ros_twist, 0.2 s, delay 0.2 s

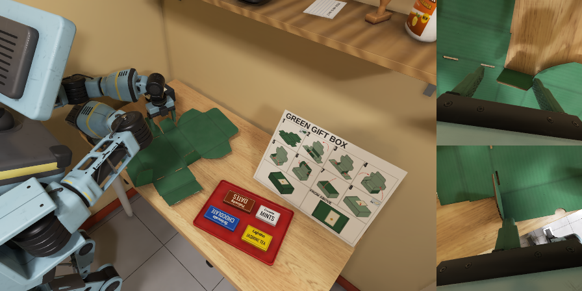R 404 136 55, 36 -9 -93, -23 -97 0, 0. L 636 95 60, 2 0 -100, 97 -23 2, 91. Base. Camera 122 -731 902, 50 47 -72, 69 -72 0

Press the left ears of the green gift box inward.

right_twist: {linear: {x: 0.078, y: -0.017, z: 0.034}, angular: {x: -0.12, y: -0.49, z: 0.00}}
right_gripper: {position: 0.000}
left_twist: {linear: {x: -0.066, y: 0.015, z: 0.043}, angular: {x: 0.00, y: 0.00, z: 0.00}}
left_gripper: {position: 0.090}
cmd_vel: {linear: {x: 0.000, y: 0.000}, angular: {z: 0.00}}
